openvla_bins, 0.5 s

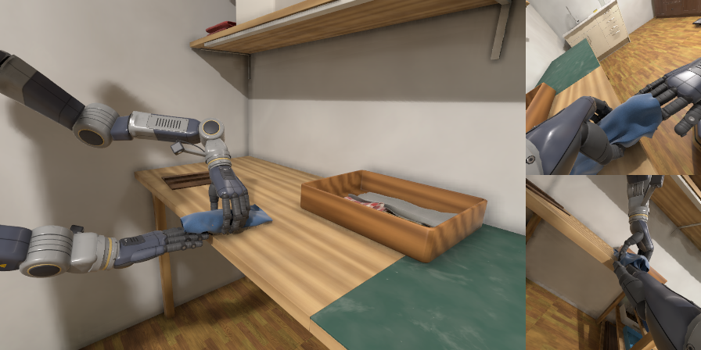R -206 208 631, 41 75 52, 69 -63 36, 30, tips 55 104 74, 27 144 97, 4 154 102, -17 145 98, -40 123 85. L -102 118 677, -11 98 17, -59 -20 79, 43, tips 15 -20 124, 21 -77 125, 4 -79 125, -12 -78 122, -28 -79 109. Base. Camera 1070, 1 -96 -27

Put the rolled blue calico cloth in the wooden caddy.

127 128 128 128 128 128 80 128 128 128 128 128 128 128 129 127 128 128 128 128 128 128 128 128 128 128 128 128 71 128 124 128 128 132 128 128 132 128 128 133 128 128 132 128 128 128 128
